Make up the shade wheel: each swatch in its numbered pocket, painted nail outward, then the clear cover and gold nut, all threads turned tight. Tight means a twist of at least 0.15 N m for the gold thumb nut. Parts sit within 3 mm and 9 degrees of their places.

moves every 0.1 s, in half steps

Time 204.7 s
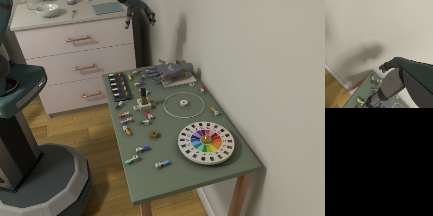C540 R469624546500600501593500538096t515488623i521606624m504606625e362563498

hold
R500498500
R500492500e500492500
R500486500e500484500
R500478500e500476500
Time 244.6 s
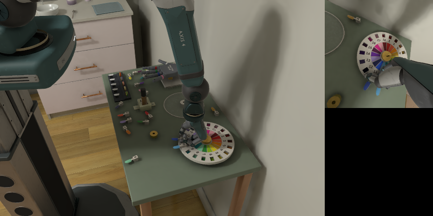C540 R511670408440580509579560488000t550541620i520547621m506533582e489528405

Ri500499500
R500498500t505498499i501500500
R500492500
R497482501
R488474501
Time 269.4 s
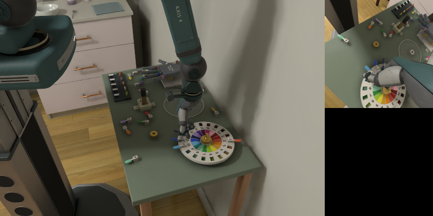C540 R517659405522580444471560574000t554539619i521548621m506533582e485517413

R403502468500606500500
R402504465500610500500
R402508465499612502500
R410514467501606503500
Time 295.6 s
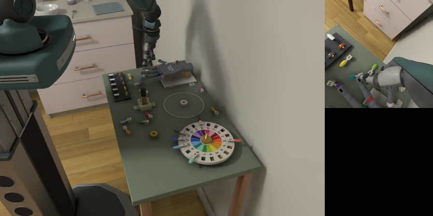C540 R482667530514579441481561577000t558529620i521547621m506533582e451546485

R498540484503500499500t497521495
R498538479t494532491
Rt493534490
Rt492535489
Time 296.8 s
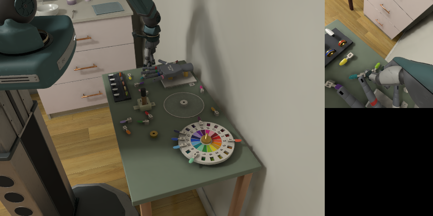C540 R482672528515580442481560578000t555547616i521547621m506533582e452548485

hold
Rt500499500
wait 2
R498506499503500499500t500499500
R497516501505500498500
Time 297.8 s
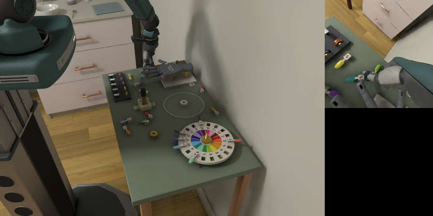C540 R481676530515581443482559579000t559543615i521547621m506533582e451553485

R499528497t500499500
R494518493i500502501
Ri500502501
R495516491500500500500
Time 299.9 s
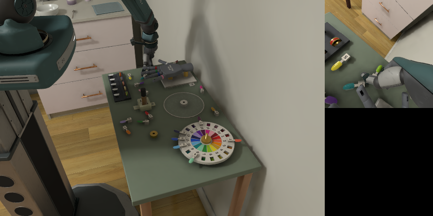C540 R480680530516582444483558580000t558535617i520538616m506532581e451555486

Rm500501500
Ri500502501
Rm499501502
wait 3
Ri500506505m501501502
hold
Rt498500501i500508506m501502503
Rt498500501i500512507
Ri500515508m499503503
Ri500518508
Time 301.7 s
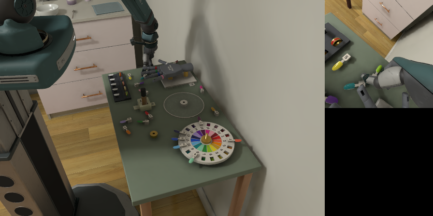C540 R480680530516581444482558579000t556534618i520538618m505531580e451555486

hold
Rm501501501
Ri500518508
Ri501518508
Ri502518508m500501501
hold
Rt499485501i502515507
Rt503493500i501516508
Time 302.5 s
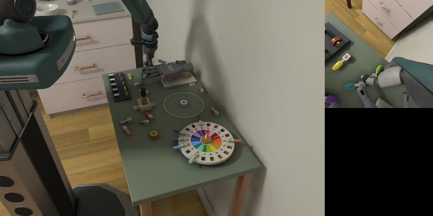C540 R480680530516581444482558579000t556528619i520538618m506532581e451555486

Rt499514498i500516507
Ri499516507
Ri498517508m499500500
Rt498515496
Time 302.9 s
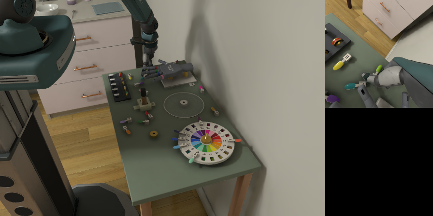C540 R480679529516581444482558579000t556538618i519539618m506533581e451555486

Rt497515496i498516507m500499499
Rt497515496i500518508
Ri502519508
hold
Rt498511497i504519507
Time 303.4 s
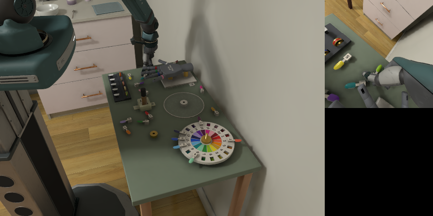C540 R480679529515581443482559579000t557541617i520540620m506532581e451555486

hold
hold
R499512497
R498506499500500500500
R499496502
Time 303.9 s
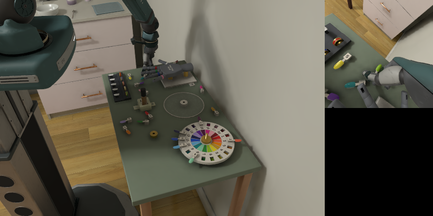C540 R480679529515581443481559579000t557544617i520541620m506532581e451555485

R499490506497500501500t498501499i499501501
R501486507t501495500i499498500
R502484505t500497500i499492497
R503486503500500500500t499499501i500498499m500501501
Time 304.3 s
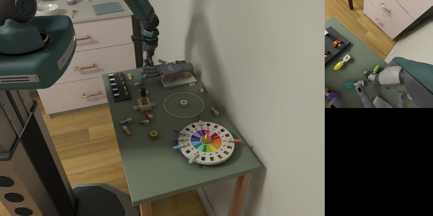C540 R480676530515580442481560578000t556545616i520542621m506532581e450553486

R502492501i500503500
Ri500506501
R500500500
Ri501503501m499501501
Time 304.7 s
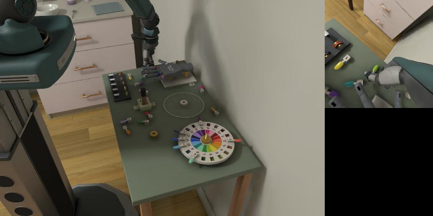C540 R480675531515580442481560578000t555545616i520545621m506533582e451553486

Rt501500500
hold
Ri500501500
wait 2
R500504500499498502500t500499500
R498508499497496501500
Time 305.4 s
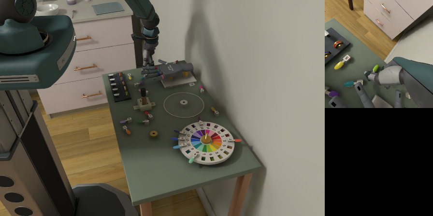C540 R480675531515580442481560578000t556545616i521547621m505534582e451553486

R495508498500496500500
R495506498t500499500
R495502498t500499500
Rt500499500
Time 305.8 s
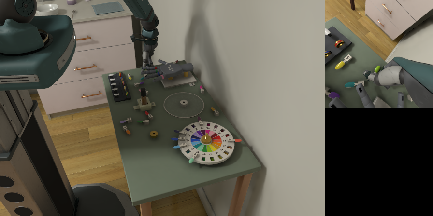C540 R479677530516580442479560577000t556544616i521547621m505534582e450554486

hold
hold
Rt497502501
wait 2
Rt497500501
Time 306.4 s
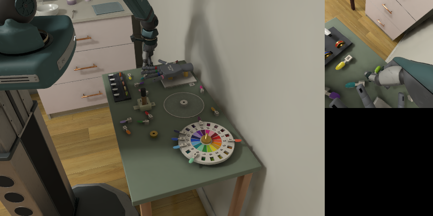C540 R479677530516580442479560577000t553545617i521547621m505534582e450554486

Rt497499501
hold
Rt497501501
Rt497502500
hold
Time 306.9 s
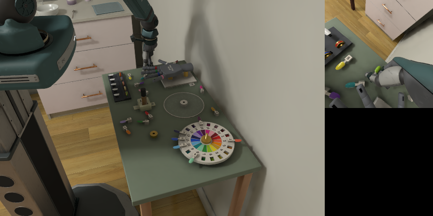C540 R479677530516580442479560577000t549545619i521547621m505534582e450554486

Rt497502500
Rt497502500
Rt497502500
Rt497502500
hold
Ri500501500
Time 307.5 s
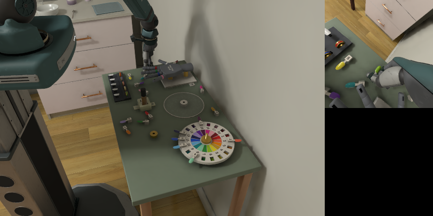C540 R479677530516580442479560577000t545547619i521548622m505534582e450554486

R500490500
R501478498
R502460496500502500500i500499500
R504442491500506500500
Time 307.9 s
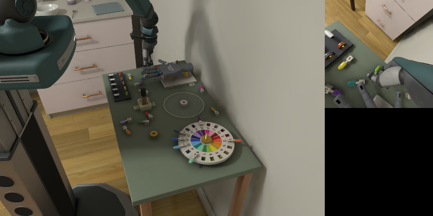C540 R479672530516580442479560577000t545548619i521549622m505534582e450549486

R513430471500520500500
R526428441499538502500
R540442409499560502500
R552460383499576502500
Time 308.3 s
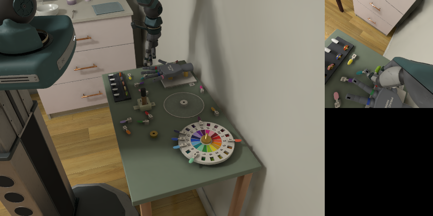C540 R482660521504580440495560580000t545548619i521549622m505534582e455532480

R557476370499586502500
R557484366499590502500
R557490361499594502500
R557492361500596500500
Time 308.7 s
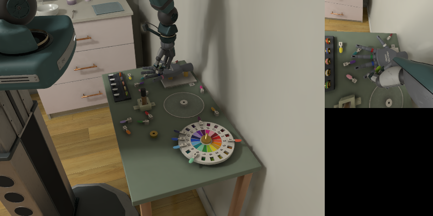C540 R494654490463580452549560563000t545548619i521548622m505534582e467520464

R558494359500596500500
R556498359500596500500
R552500357500598500500
R551500359500598500500
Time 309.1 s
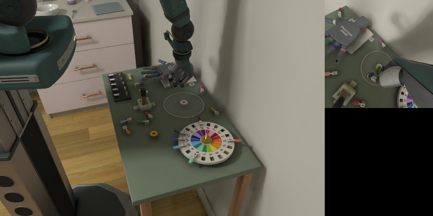C540 R505654462441580489578560515000t545548619i521548622m505534582e477515443

R552500357500598500500
R548502357500598500500
R548504357500598500500
R545506358500596500500
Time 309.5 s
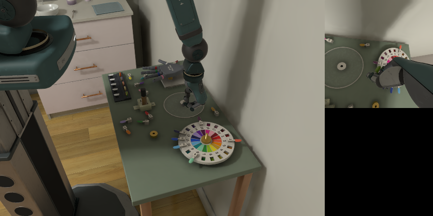C540 R515654433448580531568560459000t545548619i521548622m505534582e483514421

R544508360500594500500
R543510364500592500500
R541516372500584500500
R538524384500574500500
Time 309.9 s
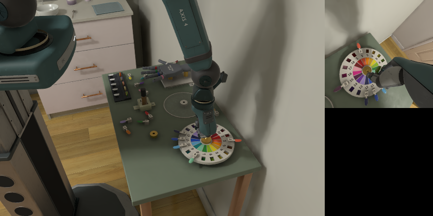C540 R524655409474580555533560428000t545548619i521548622m505534582e485518402

R531538411500558500500
R521548442500538500500
R513546471499520497500
R505536489
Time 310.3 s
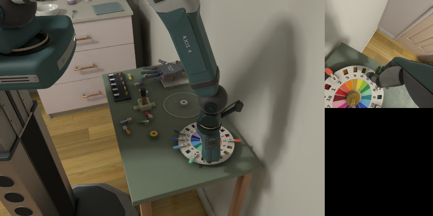C540 R530664392497580560503560420000t545548619i521548622m505534582e487527393

R501522498
R500512500500500500500
hold
hold
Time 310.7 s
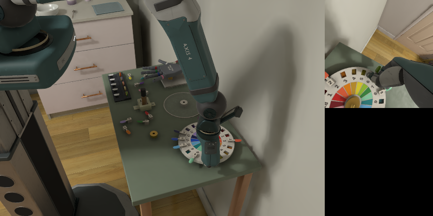C540 R530668391497580560503560420000t545548619i521548622m505534582e488530392

hold
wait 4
R499504502
R500506504500502500500
R501508503
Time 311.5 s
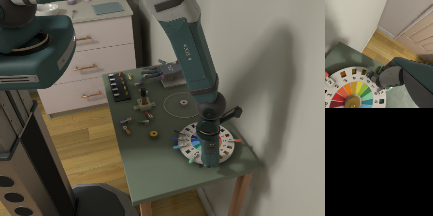C540 R530668392498580560503560420000t545548619i521548622m505534582e488530393

R502508501
R498506499
R496502500
R497502501
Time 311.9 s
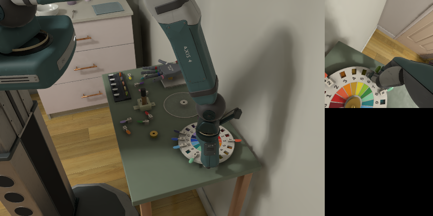C540 R530669392498580560502560420000t545548619i521548622m505534582e488531393

R502502501
R502504501
hold
R498502499
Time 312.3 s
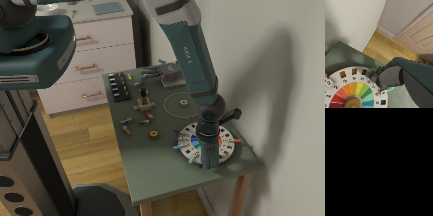C540 R530670392498580560502560420000t545548619i521548622m505534582e488532393

hold
hold
hold
Rt502496501
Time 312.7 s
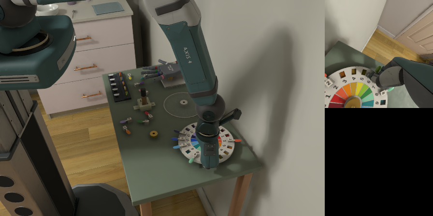C540 R530670392498580560502560420000t545548619i521548622m505534582e488532393

hold
Rt502496501
Rt502496501
Rt502496501
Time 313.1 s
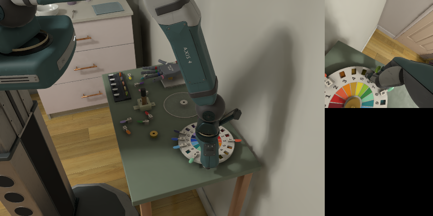C540 R530670392498580560502560420000t547544620i521548622m505534582e488532392

Rt501496501
hold
Rt500498500
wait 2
R500492500t506500498
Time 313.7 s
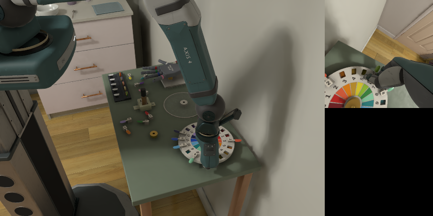C540 R530670392498580560502560420000t549539620i521548622m505534582e488532393

R497482501500498500500
R489478510500490500500
R479480523500480500500
R461488539500464500500
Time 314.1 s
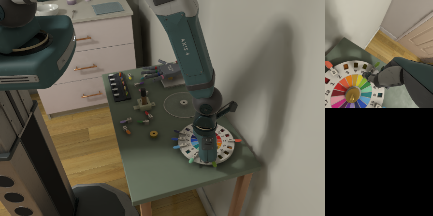C540 R527666394494580560508560421000t554539618i521548622m505534582e487527394

R443494556500448500500
R424498573500430500500
R414500587500416500500
R405500596499406502500
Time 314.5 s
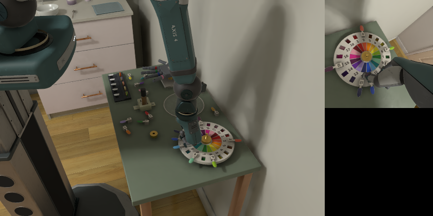C540 R509666411462580547550560438000t555539618i521548622m505534582e487522403

R404502600499400502500
R405504596499400502500
R411504588500406500500
R426510574500418500500
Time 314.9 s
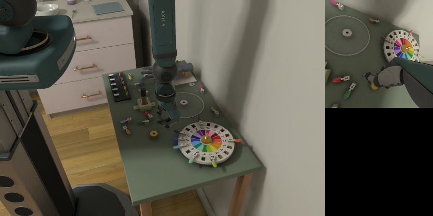C540 R489666429441580511579560486000t555539618i521548622m505534582e486520420

R442516557500434500500
R464522537499458502500
R484524517500480500500
R496520505500494500500
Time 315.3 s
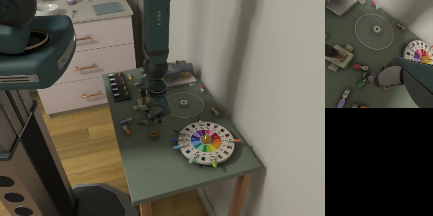C540 R482670435440580495580560507000t555539618i521548622m505534582e485523431

R498510499
R500504500
hold
R500500500
hold
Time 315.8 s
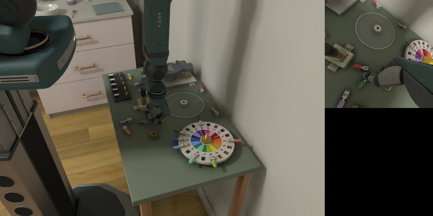C540 R482672436440580495579560507000t555539618i521548622m505534582e486524431

Rt499506499
Rt501506498
hold
hold
hold
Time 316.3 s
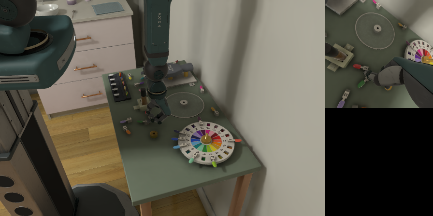C540 R482672436440580495579560507000t556545616i521548622m505534582e486524431

hold
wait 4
R494500499500498500500t500499500
R490502498
R489514500500498500500
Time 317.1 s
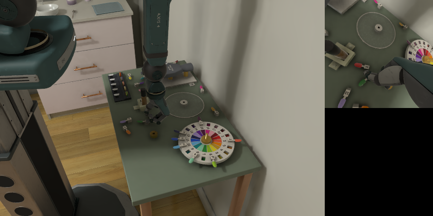C540 R481672435440580494579560508000t556545616i521548622m505534582e486525431

R491524500500498500500t500499500
R495524502500498500500
R498516505
R499508506
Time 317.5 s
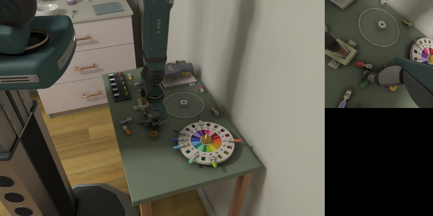C540 R480677436440580493579560509000t556544616i521548622m505534582e487529433

hold
hold
hold
Rt497502501
hold
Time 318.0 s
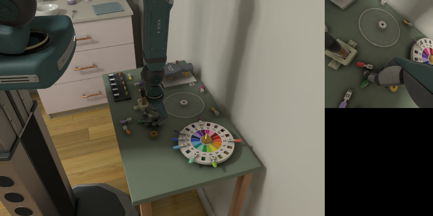C540 R480677436440580493579560509000t555544617i521548622m505534582e487529433

hold
Rt497500501
Rt497499501
hold
Rt497501501
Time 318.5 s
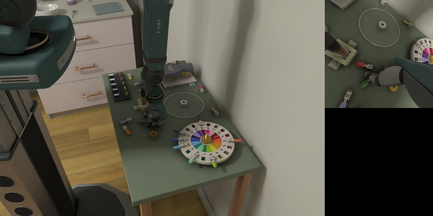C540 R480677436440580493579560509000t550545618i521548622m505534582e487529433

Rt497502500
hold
Rt497502500
Rt497503500
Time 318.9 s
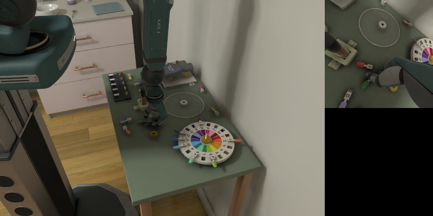C540 R480677436440580493579560509000t548546618i521548622m505534582e487529433

Rt497503499i500501500
hold
hold
R500500500t499503499i500499499
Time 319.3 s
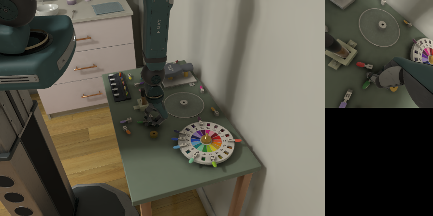C540 R480677436440580493579560509000t546547618i521549622m505534582e487529433

R500492500t500502499i500498499
R500482500
R503466497500498500500
R510454491500494500500
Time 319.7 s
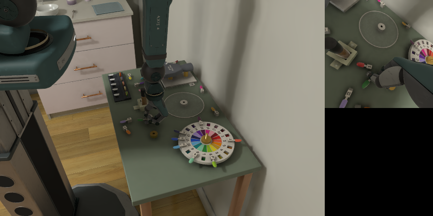C540 R480673436440580493579560509000t547548617i521548621m505534582e486525433

R531452474500482500500
R552460455500470500500
R574472436499458502500
R587484427499448502500
